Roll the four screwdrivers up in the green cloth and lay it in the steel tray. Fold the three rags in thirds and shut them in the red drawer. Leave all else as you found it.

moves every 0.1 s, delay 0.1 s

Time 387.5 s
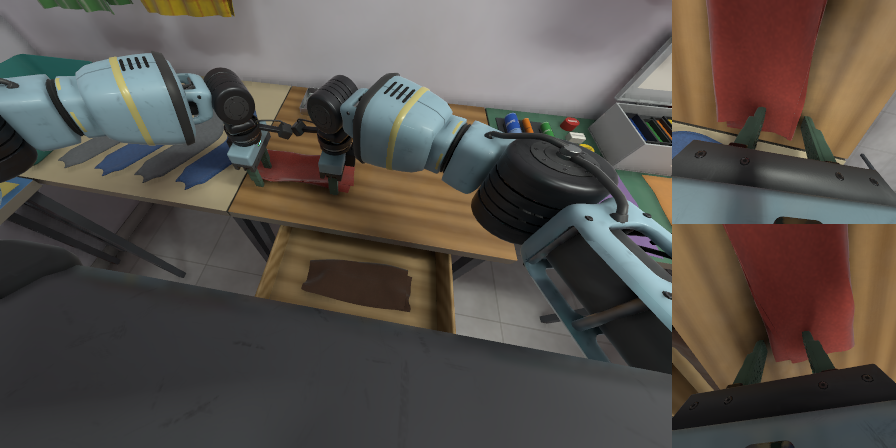C561 R498616343502600507519493598050e556553288 L454615352501600507481507402050e394543302 E510560

R500505500 L500505500
R500505500 L499505500
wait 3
R500504500
hold
hold
R500504502501500500494 L500505501501499500494
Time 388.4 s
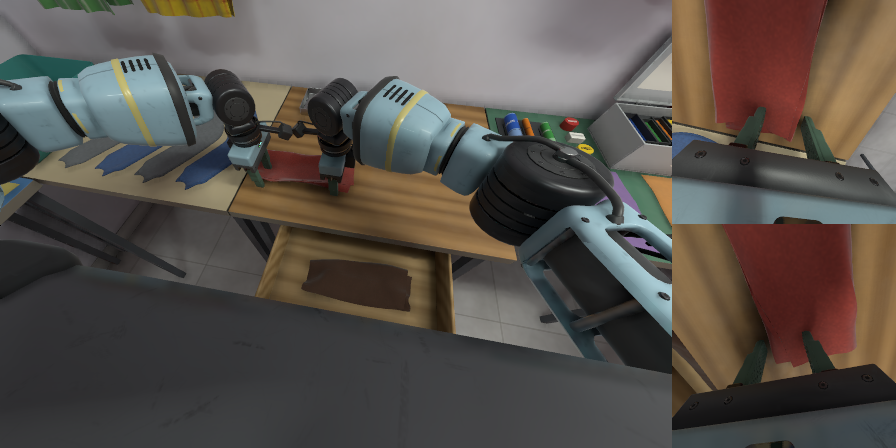C561 R498617343501600507519493598050e556554288 L454616352501600507481507402050e394543303 E510560

R500504503501500500489 L500505503501499500489
R501504504 L500505505
R502504506502501499492 L500505506502500500492
R502504507 L500505507
R501504506502500499494 L500505505502500499494
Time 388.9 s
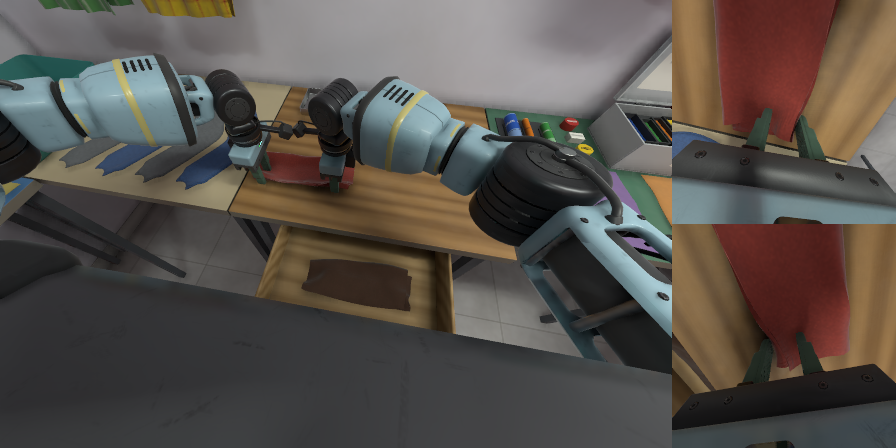C561 R498617344502600508519492598033e555554289 L454616353501600508481508402033e395544303 E510560

R501504507502500499500 L501505506502500499500
R501504506503501500500 L501505506502500500500
L500505505502500500500
hold
R502504504501500499500
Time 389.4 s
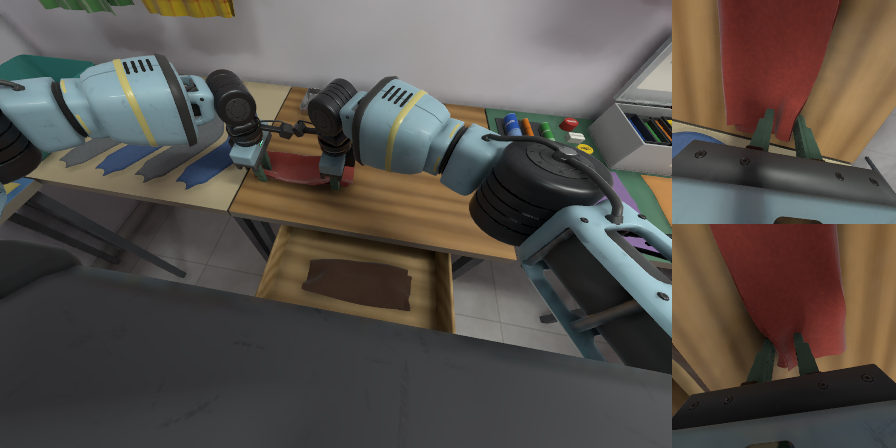C560 R498617346502599511519489598028e556554289 L455616354502599510481510402028e395544303 E510560

hold
R502504504501500499494 L500505504501499500494
R502504505502501500500 L500505505502499500500
R502504506503501500494 L500505505503500500494
R502504506503500499500 L500505506504500499500
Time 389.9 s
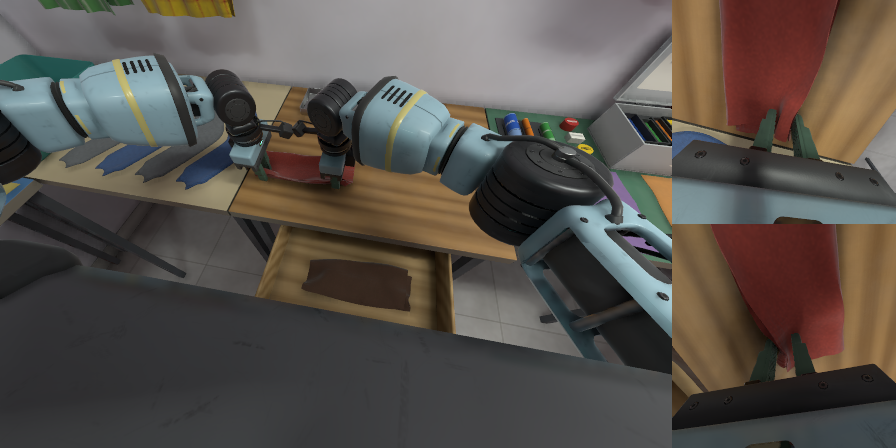C561 R499617346502599512519488597018e556554289 L455616355502599512481512403017e395544303 E510560

R502504505503500499495 L500505506504500499494
R502504505 L500506506
R501504504501500499493 L500506506501499500493
R502504505500500499494 L500506506500499500493
R502504504 L500507504
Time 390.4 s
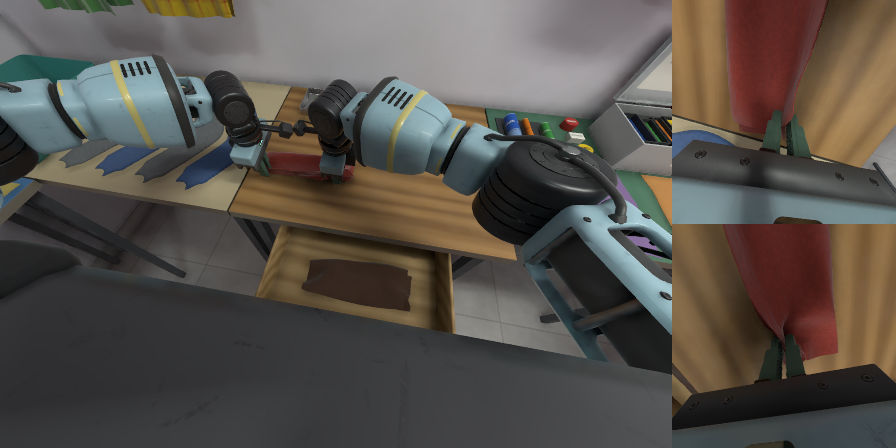C561 R499617348503599516518484597005e556554289 L455615357503599516481516403008e394544303 E510560

R502504503
hold
R501504502
hold
hold
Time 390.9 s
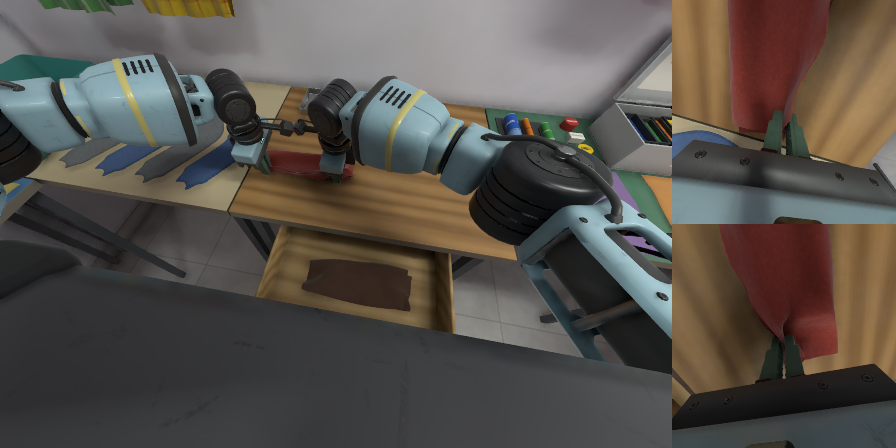C561 R499617349503599516518484597006e555554289 L455615358503599516481516403007e395544303 E510560

R502498504 L499501504500500500500e501496501
R502491507501501500500 L500495507501500500500
R502486508502501500500e501488502 L500490507502500500500
R502483505503500499500 L500486505502500500495
R501482503 L500483504503500499500
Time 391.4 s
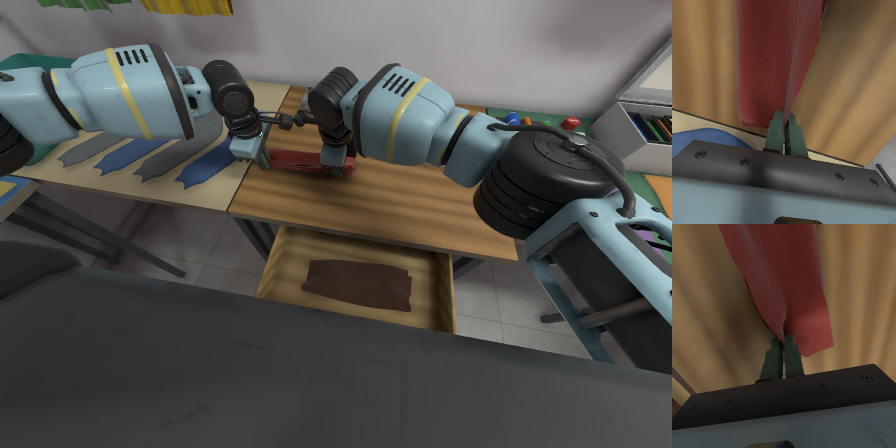C561 R500612351503598518519482597006e555551288 L455611359503598518481518403004e395541302 E510560

R501482501502500499500 L500482503503500499500
R501480501503500500500 L501480501503499500500
R503478499504500500500 L503478500503499500500
R505476498504500499500 L505476499504500499500
R506476496504500499500 L506476498504500499500
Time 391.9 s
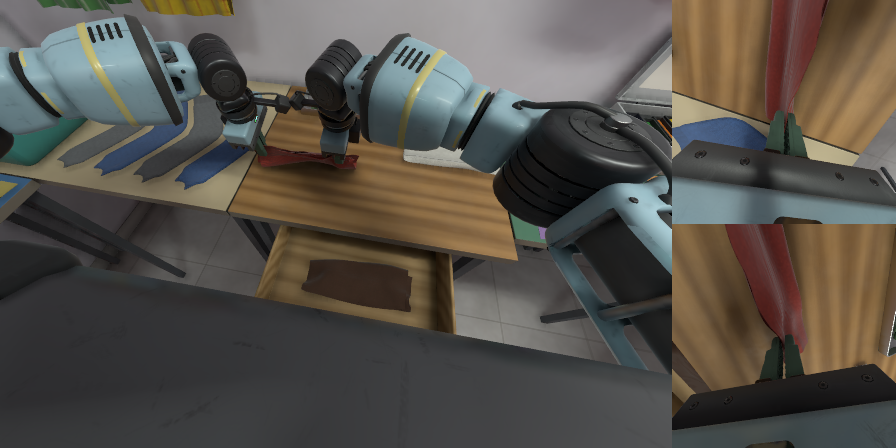C561 R501600351504597524518475595006e560544289 L457599360505597524482524405003e393537301 E510560

R507479495504500499500 L507480497504500500500e498489498
R508483495503500499500 L508484498504500500500e501491500
R505491497 L506491498e501494500
R502497499501500500500 L502497499
hold
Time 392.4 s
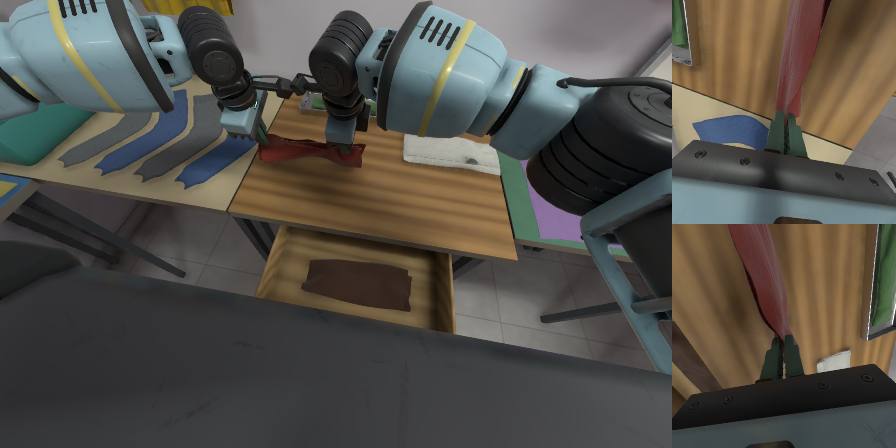C561 R504593349505596529518471594005e565540289 L460592359505596529482529406003e393533301 E510560

hold
hold
hold
hold
hold
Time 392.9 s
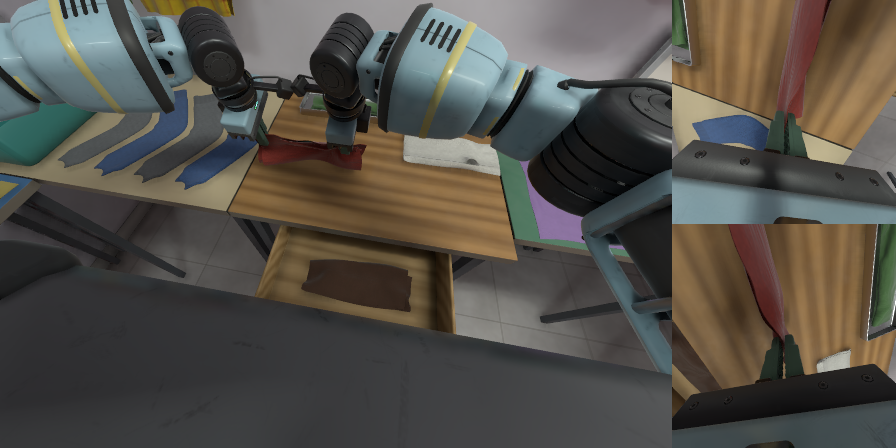C561 R504593349505596529518470594005e566540289 L460592359505596529482529406003e393533301 E510560

hold
hold
hold
hold
hold
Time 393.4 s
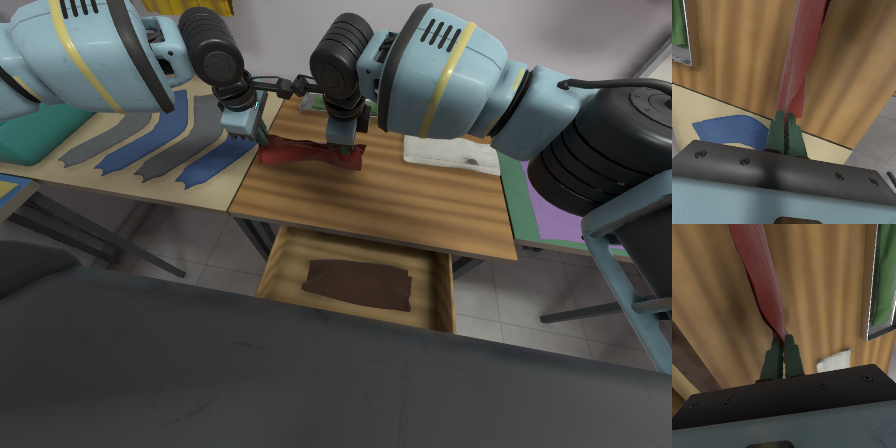C561 R504593349505596529518470594005e566540289 L460592359505596529482529406003e393533301 E510560

R509497487 L509496488501500500500
R519493475502500499500 L518492476502500499500
R524491469503500499500 L523490469503500499500
R522493469503500499500e534494493 L522492469503500500500
R520495469502500499500e531493492 L520494470503500500500
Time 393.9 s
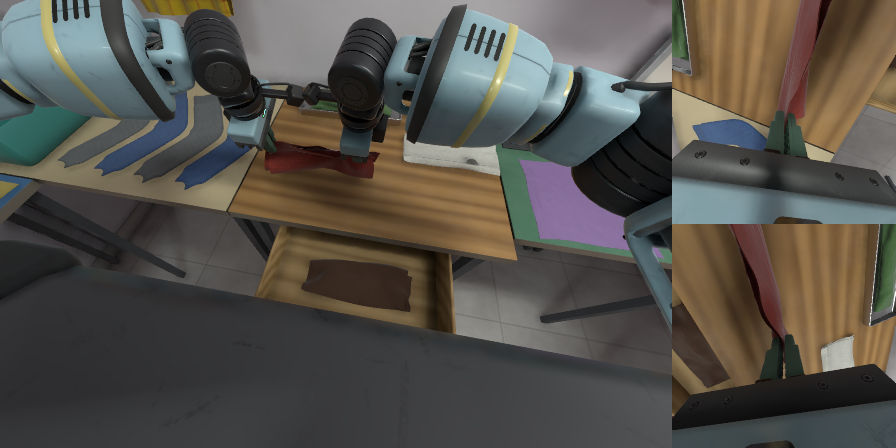C561 R512590337506594533518467593005e580538287 L468589347506594532482533407003e393531301 E510560

R520497469502500499500e529493491 L519495471503500499500
R520498469503501499500e529498490 L519496470503501499500
R519499469503501499500e526499490 L519498469503501500500
R518500468503500499500e523500490 L518499468503500500500
R518501467503500499500e524500489 L518500467503500499500
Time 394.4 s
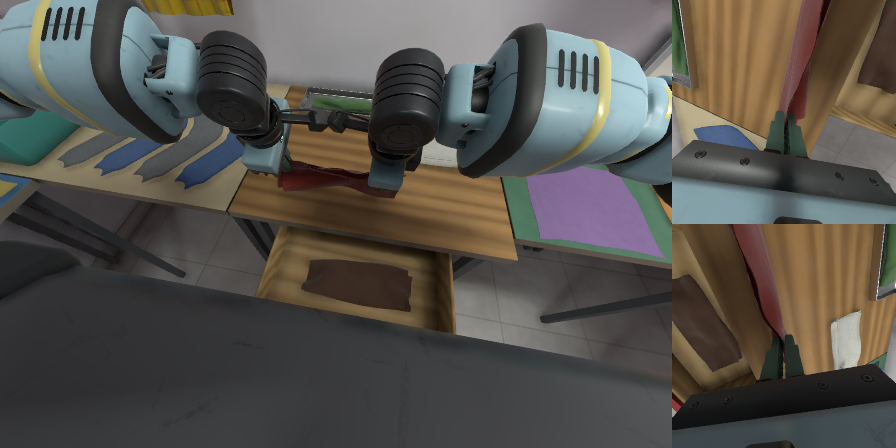C561 R522589322507592538518462591005e592537282 L477587332507593537482538409003e396530303 E510560

R518503464503500499500e522500489 L518501465504500499500
R518503463503500499500e522498488 L519502463504500499500e522495509
R517504465503500499500e519501489 L518503465504500500500
R515505468504500499500 L516503468504500500500
R512507474504500499500 L512505473504500499500
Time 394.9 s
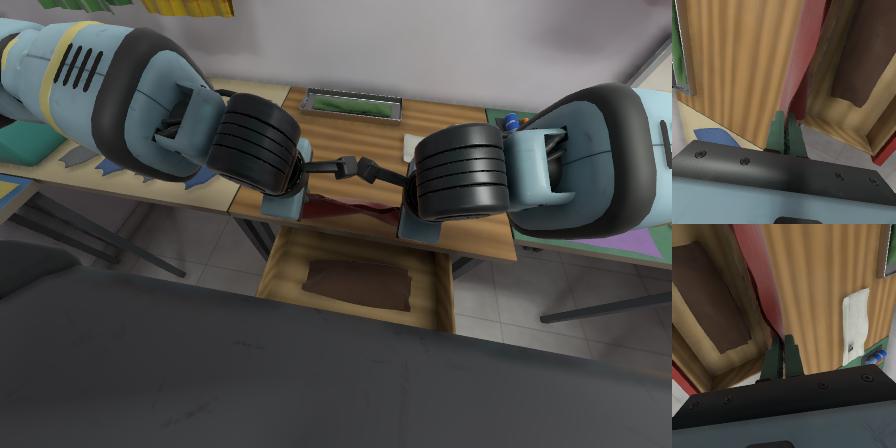C561 R531591303508590544517456588005e604537276 L486589313508590543483544412003e407528307 E510560

R509507480504500499500 L509505480505500498500
R505512486505500498500 L506510486505500499500
R504517490506500498500 L504516490506500499500
R503524493506500498500 L503522493507500499500
R503529495507500498500 L502527495507500499500
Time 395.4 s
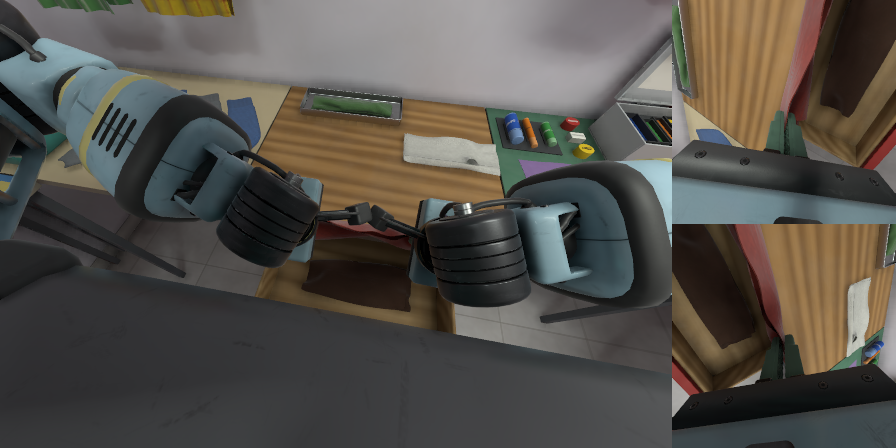C561 R535599294510584553516446583005e606543274 L490596304510584553484554417003e419533311 E510560

R502531497507500498500e494520503 L502529496507501499500e516520504
R501530498507500499500e493519502 L501529497507501499500e515520503
R501527501507500499500 L500526500507500498500e512520501
R502525504507500498500 L501524504507500498500
R502523507507500498500 L501523507507500499500
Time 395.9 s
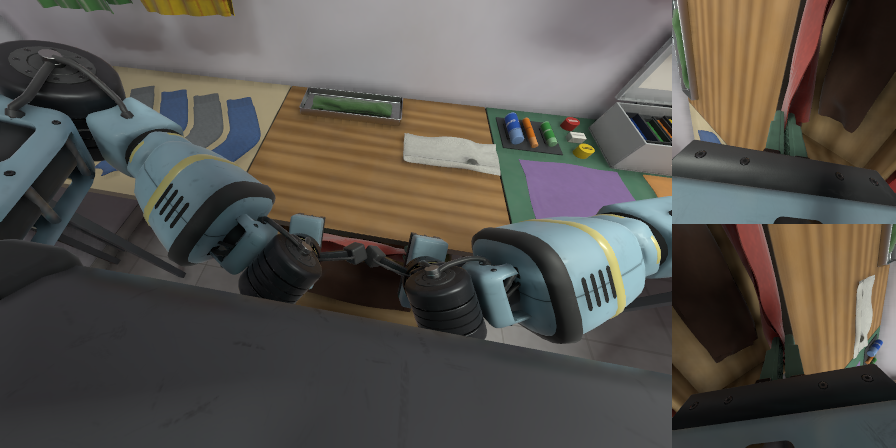C561 R535612293512577563515436576005e604552275 L491609303512577562485564424003e425542312 E510560

R502522509506500499500 L501522509507500499500
R502520508505500499500 L501520508505500499500
R502517506503500499500 L501517506503500499500
R501513502 L500513503
R501510501 L500511501
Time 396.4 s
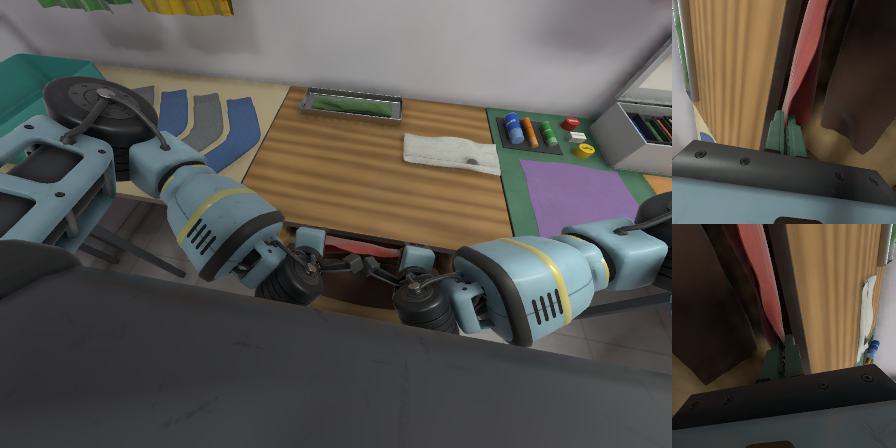C561 R536623297514571569513429570005e602560275 L492620307514571569487570430003e427551312 E510560

R500509499498500500500 L500509499499500501500e503503500
R500508499 L500508499498500501500e502499501
R500507499497500501500 L499507499497500501500e500502499
R500507499496500501500 L499508499497500501500e498504499
R500508497495500501500e501499500 L499509497495500501500e498503499
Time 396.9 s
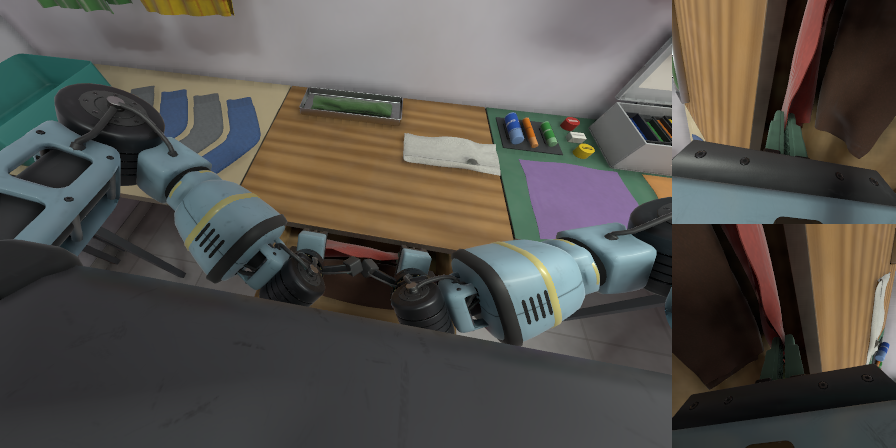C561 R536627297513574566514432572005e602562274 L492624306513574567486568428003e428553312 E510560

R499510495494500501500e501500500 L498510494494500501500e498502499
R499510492492500502500e502501498 L498510491492500501500
R498510489491500502500e503501498 L498511488490500502500
R498510488490501502500 L498511486490500502500
R498510488489501502500 L497510486490500502500
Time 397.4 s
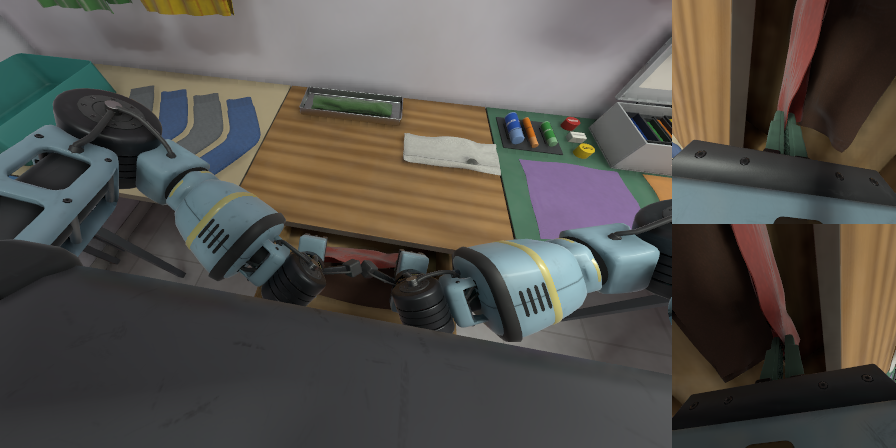C561 R535633292511583554516445582005e603562273 L491630301511583554484555418003e426554311 E510560

R498509488489500502500 L497509487489499502500
R498509488489500502500 L497508487489500502500
R498508488489500502500 L497508486489500502500
R498507489489500502500 L497508486489500502500
R498506490489500502500 L498508487489500502500
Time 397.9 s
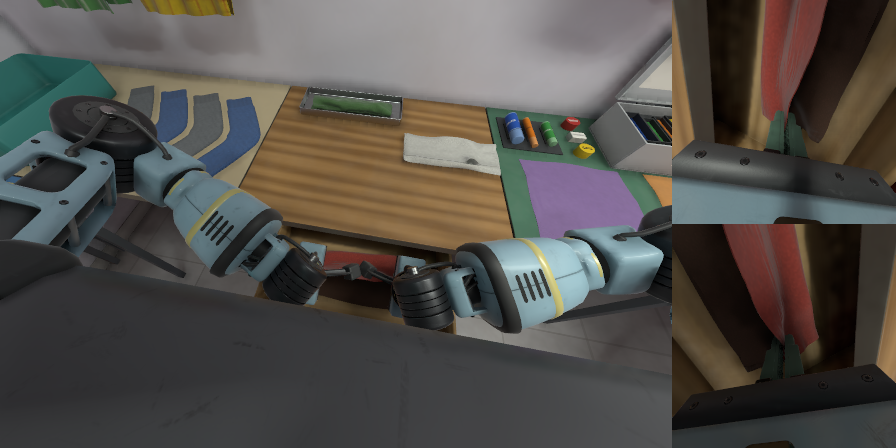C561 R534637286508592538517461590005e604563272 L489634295508592538482539410003e424556311 E510560

R498506490489500502500 L498507488489500502500
R499506490490500502500e503497499 L498506490489500502500
R499505491491500502500 L498506491490500502500
R499504493491500502500 L498506491491500502500
R499504493491500502500 L498506492492500502500e499498501
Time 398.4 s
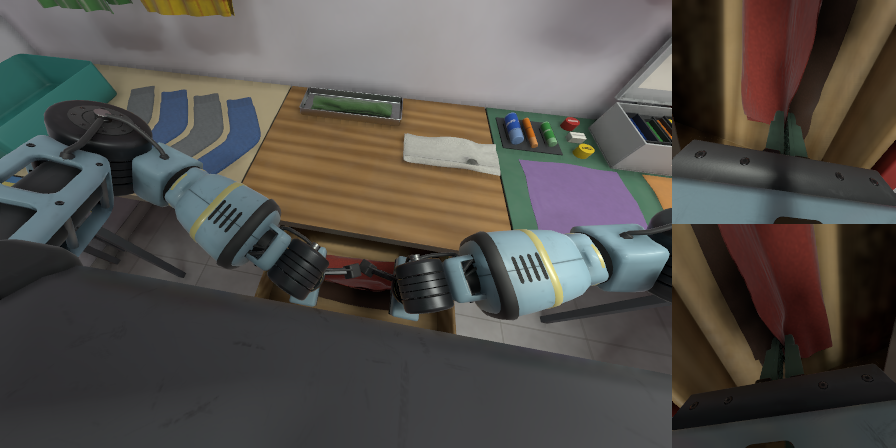C561 R533640281504598519518481596005e606562271 L488639289504598519481519404003e422557310 E510560

R499503493492500502500 L498505493492500502500
R499502494493500501500 L498505494492500502500
R499501497495501501500 L499503496
L499501499498500500500
hold
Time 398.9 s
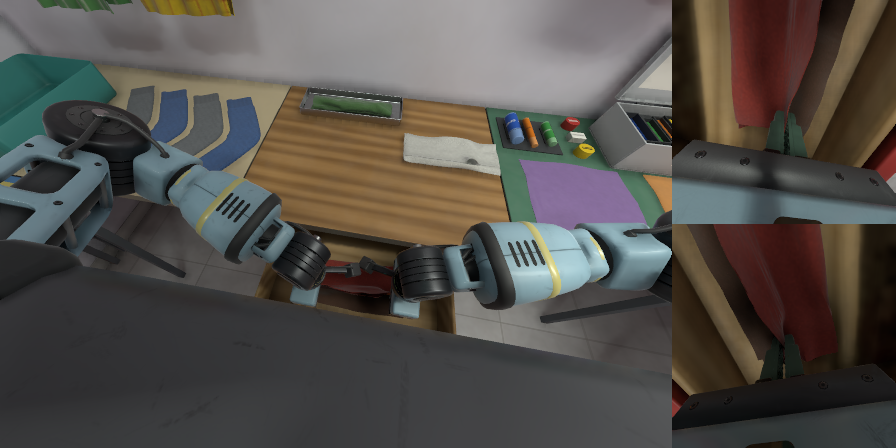C561 R533641279502600508519491598005e606562271 L488640286502600509481509402003e422557310 E510560

hold
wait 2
R500501499500500500507 L500501499499500500510
R500502498499500500509 L500502498
R500502498498500500500 L499503497498500501500
R499501497498500501512 L499502496498500501513
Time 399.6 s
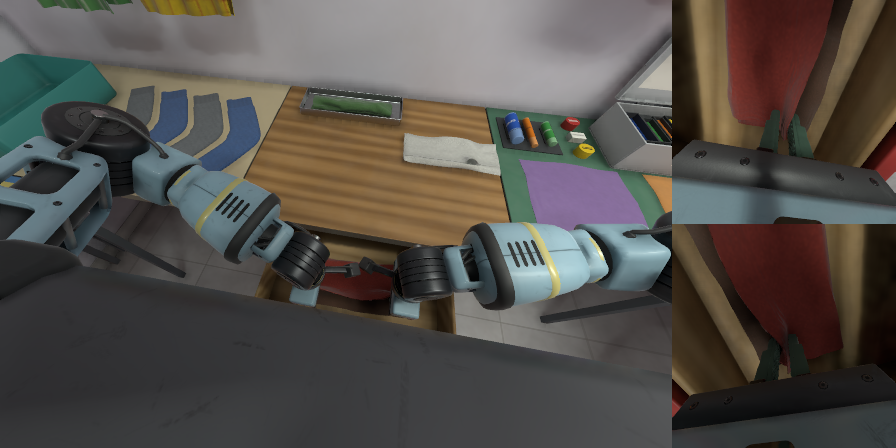C561 R533642278502600507519492598014e606563271 L488641286502600508481508402013e421557310 E510560

R499500495497500501500 L499500495497500500500
R499500494497500501512 L499500493497500500512
R498500494497500500500 L499500493497500501500
R498500493497499500510 L499500493497500501510
R499500493 L499500494
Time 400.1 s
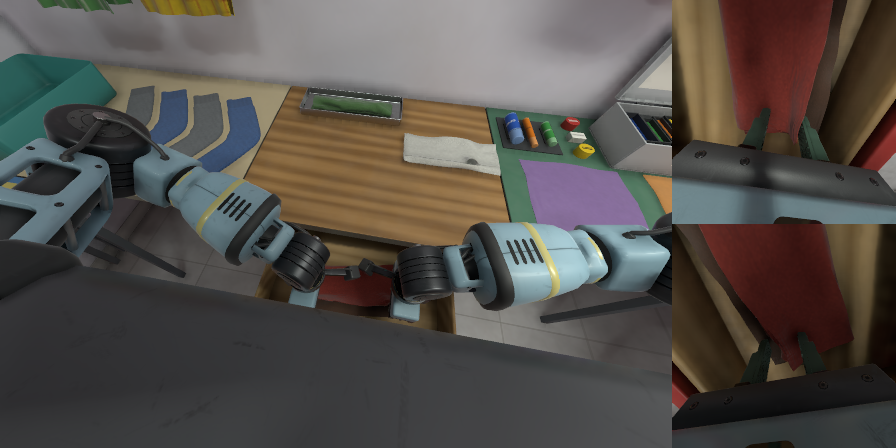C561 R532642276501600502519497598045e606563270 L487641283500600502481502402045e421557310 E510560

R499500494498500501500 L499500494498500500500
hold
R500499499 L500499499
R500493501 L500493501
R500485502 L500485502
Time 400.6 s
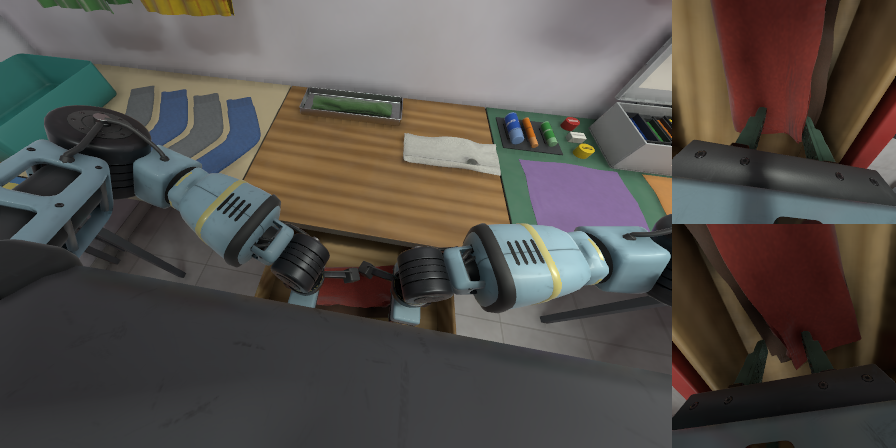C561 R532641273500600500519500598048e607564270 L487641281500600500481500402048e421558310 E510560

R500480503e502485504 L501481504
R501480505 L501481505
R500488503 L501488503
R500496501
L500500500
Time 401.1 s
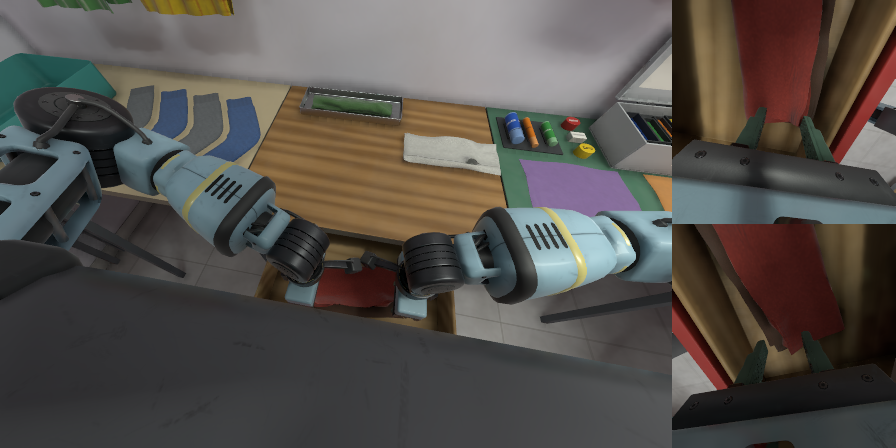C561 R532633275500600500519500598048e608558271 L487632282500600500481500402048e420552310 E510560

hold
R500500500500500500504 L500500500500500500504
R500497500 L500497499
R500493500 L499493498
R500489500 L499489498
R500487500 L500487499e501489501
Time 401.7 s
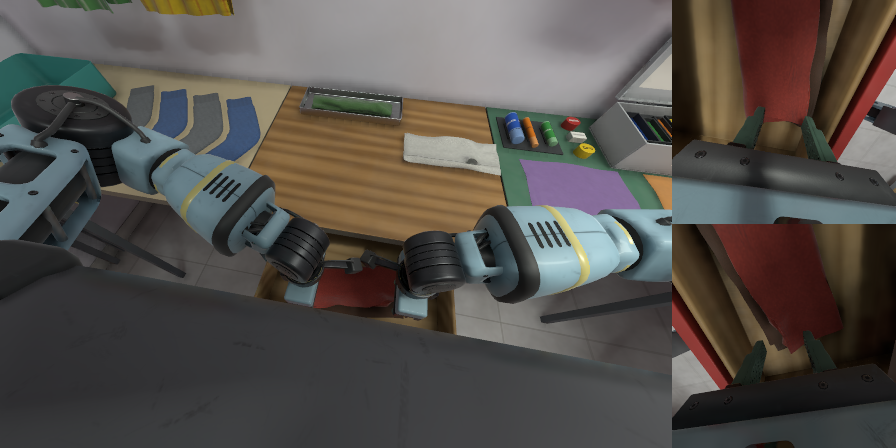C561 R532632275500600500519500598052e608557271 L487631282500600500481500402052e420552310 E510560

R500486502 L501486501
R500485505501500500500 L501485505501500500503
R501484508503500500500 L502484510503499500500
R502482511504500499500 L503482515504499500500
R502486510503500499500 L502486513503500499500
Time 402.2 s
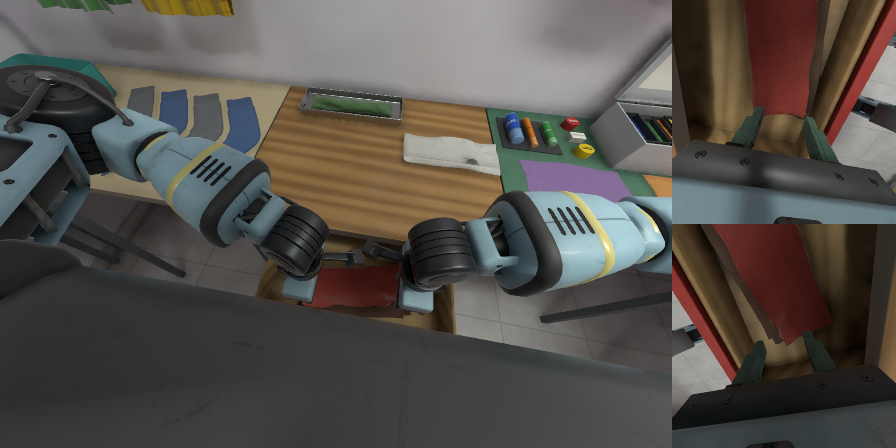C561 R532624277500600502519498598052e609552271 L487623284500600502481502402055e419546311 E510560

L501494507
hold
hold
R501497501 L501497501
R502483507502500500500 L503484508502500500500
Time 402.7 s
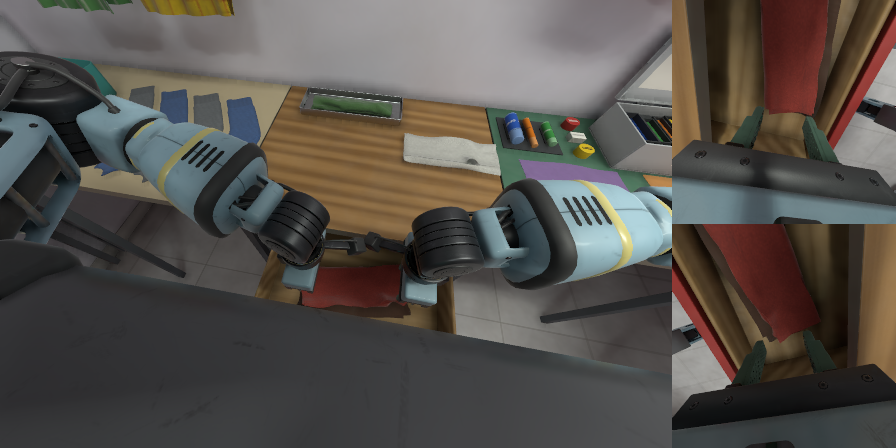C561 R533621280501600505519495598052e609550272 L488620287501600505481505402055e418543311 E510560

R504469514503500500500 L505470517503500500500
R505467518 L507468521502500500500
R507473521501500499500e504479498 L508474524501500500500e499480500
R509482525e504484497 L510483528501500500500e503486501
R511489529e505491496 L511489531501500500497e504493501
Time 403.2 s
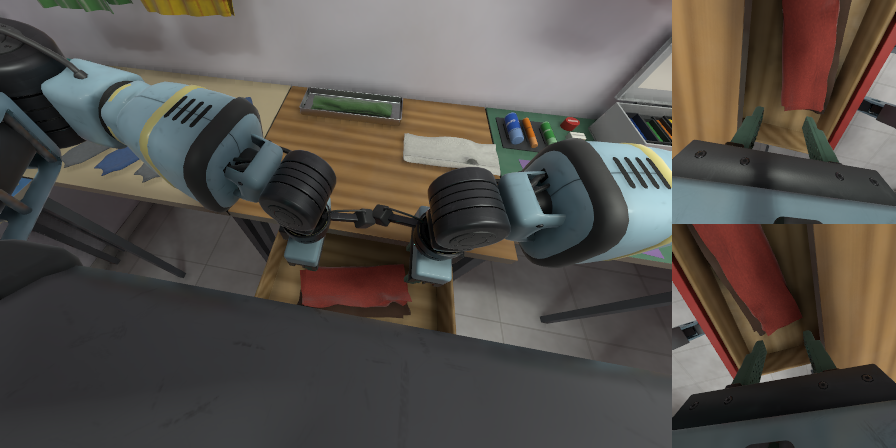C561 R535608287502600508519492598052e611541271 L491607296502600508481508402055e418535311 E510560

R513494532500500501500e505497496 L512494534500500500500e506496500
R515495535e503497497 L513495537
R517495536499500500500e501497499 L514496539499500500500
R517496536499500500497e500498500 L514497539
R516497535e499499501 L514498537
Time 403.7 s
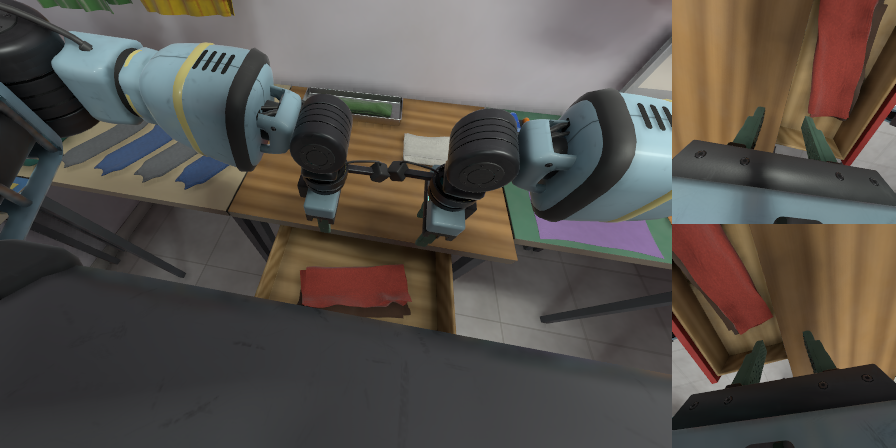C561 R543604305502600507519492598052e613538269 L498603314501600507481508402052e422533311 E510560

R515498534e496500503 L513498535500500500497
R514500531500500500500e495501504 L512500533
R512501529e495501504 L511501531500500500500
R511503526e495502504 L510503528
R511502526500500500500 L510503528500500500500
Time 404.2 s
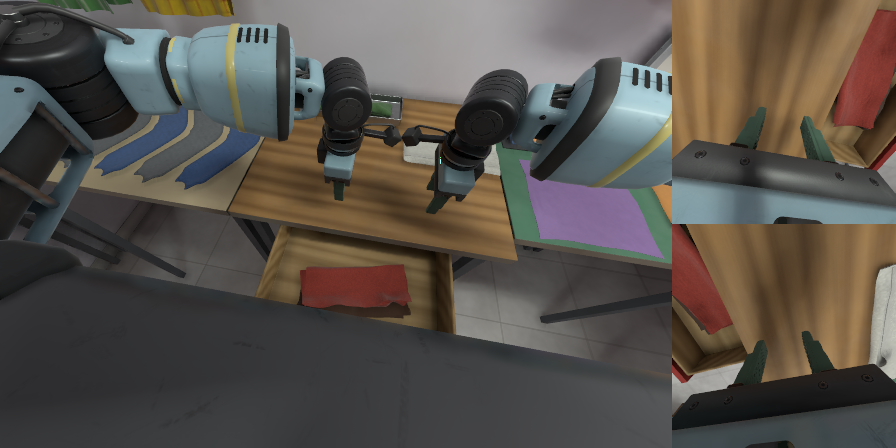C561 R550603322501600506519493598049e611539271 L505603333501600506481506402049e430534312 E510560

R511504525499500500500 L510505526
R510505525 L509505525
R510506523 L509506525500500500500
R508507520 L508506522
R505505512 L505505513500500500500
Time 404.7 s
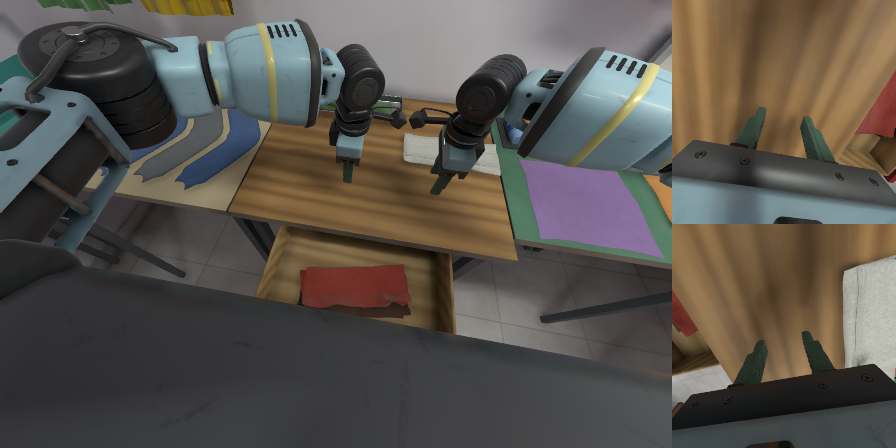C561 R556605336501600505519495598049e607541274 L510605347501600506481506402049e440538313 E510560

R501501505500500500500
R500499501
hold
hold
B502496500
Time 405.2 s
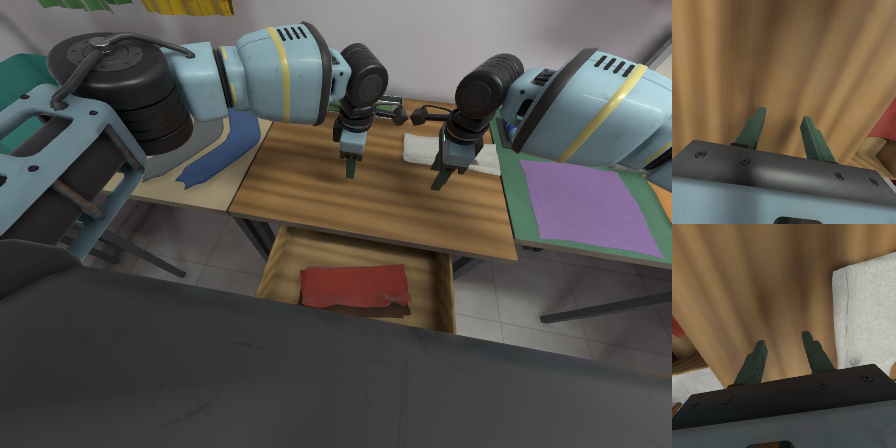C561 R557607339501600505519495598049e605542275 L511606350501600505481505402049e443540312 E510560

B506491500
B510484500
B513478500
B516473500
B518470499
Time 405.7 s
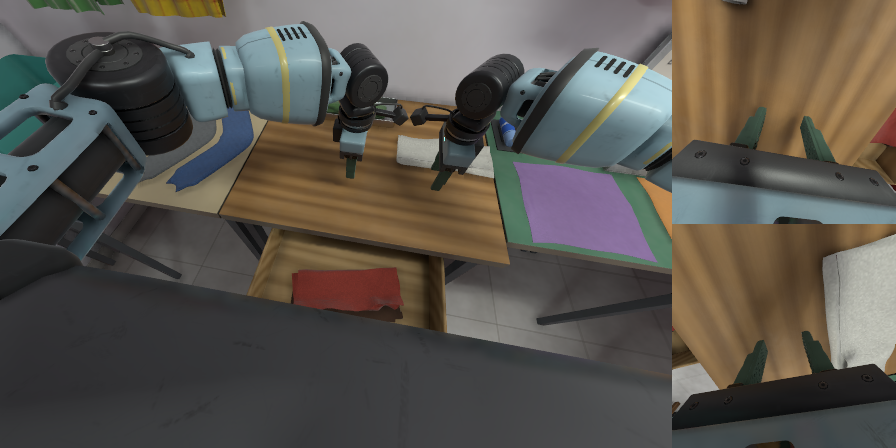C561 R558607339502600505519495598049e605542275 L511606350501600506481506402049e443540312 E510560

L501500500 B520467499
B521465499
B521465500
B521466500
B519468500
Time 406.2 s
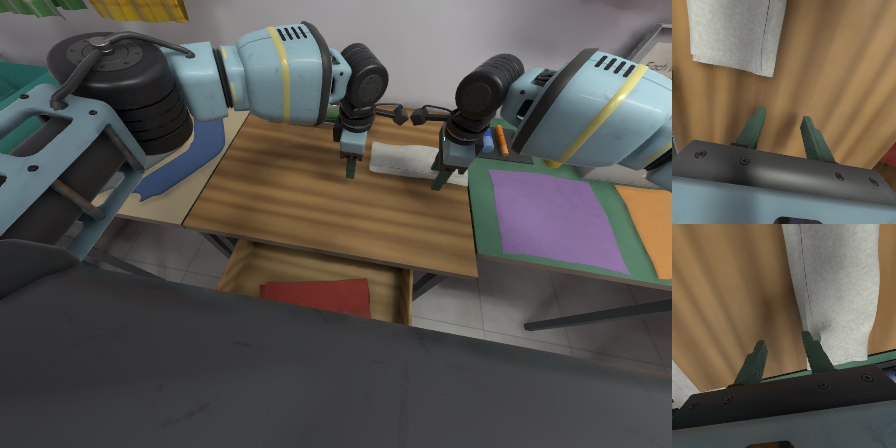C561 R557607339501600505519495598049e607542276 L511606350501600505481506402049e445540313 E510560

B517472500
B514476500
B511482499
B508488499
B504494500
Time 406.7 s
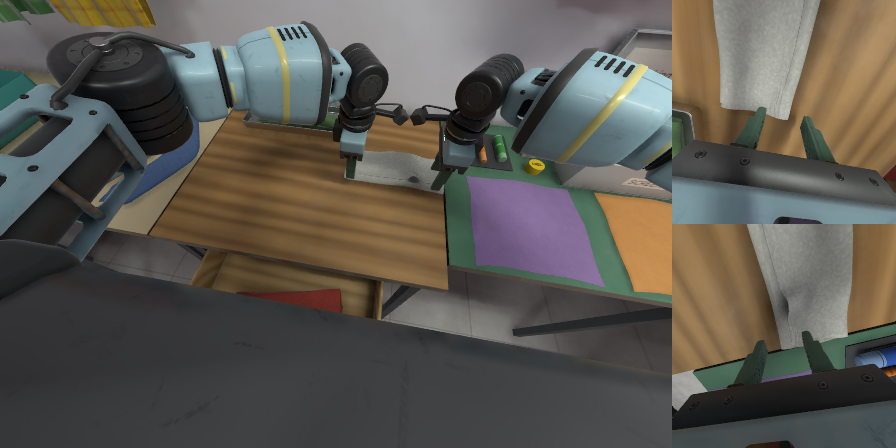C561 R557607339501600505519495598049e605542275 L511606350501600505481505402049e443540312 E510560

hold
hold
hold
hold
hold
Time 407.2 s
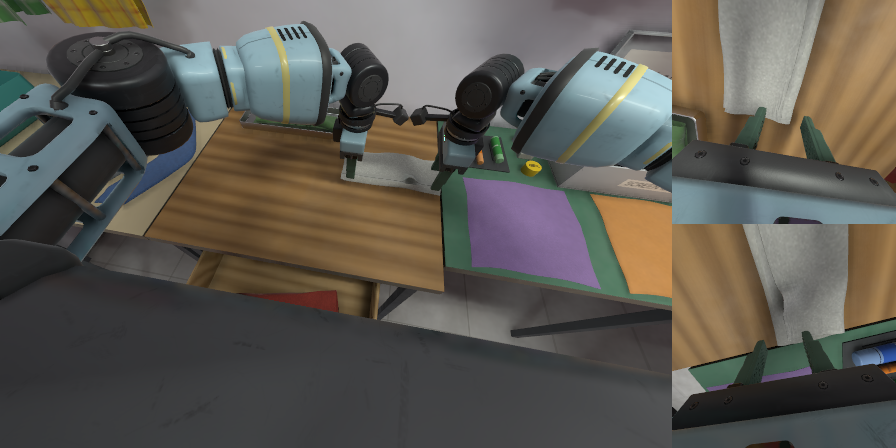C561 R557607339501600505519495598049e605542275 L512606350501600506481506402049e443540313 E510560

hold
hold
R500506502501500500500 L500506501
R500512504 L499512503501500500500
R500514504501500500500 L499514503
R500512503 L499511502501499500500
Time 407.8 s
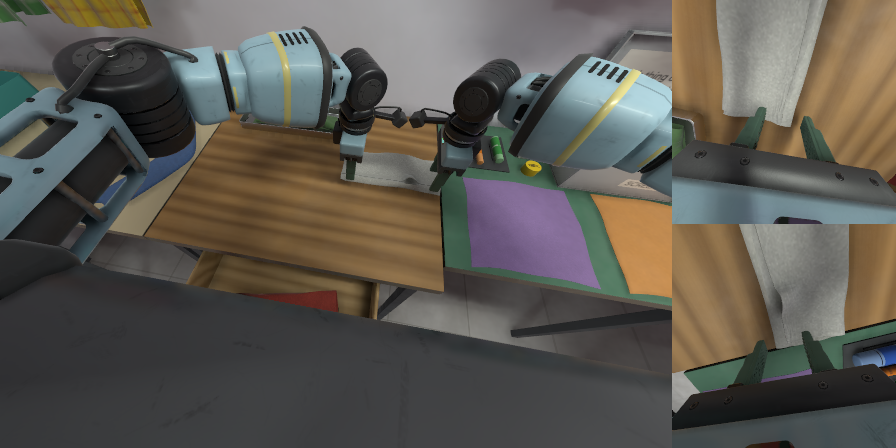C561 R557609340501600506519494598049e605543276 L511608351501600506481506402049e443541312 E510560

R500510501501500500500 L500509501
R500509500 L501508500
R500508500 L500507500
R500506500 L500505500
R500503500 L500503500
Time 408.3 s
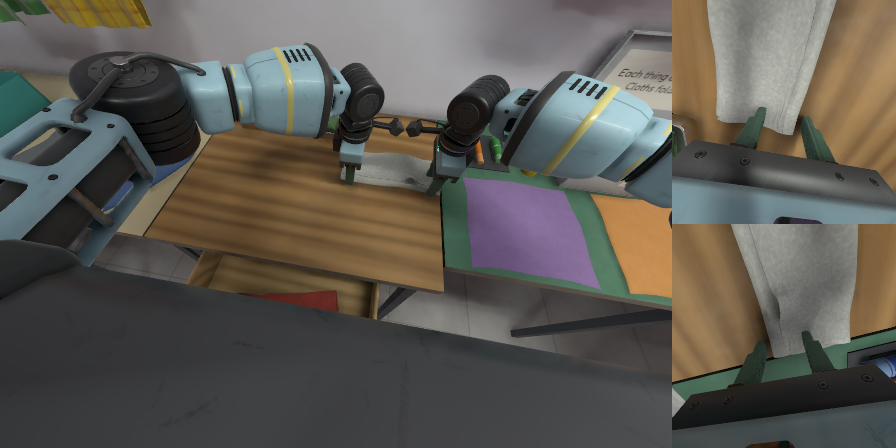C561 R557615341501600507519493598049e604546276 L511614351501600507482507402049e444544312 E510560

hold
hold
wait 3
L499499499
hold
hold
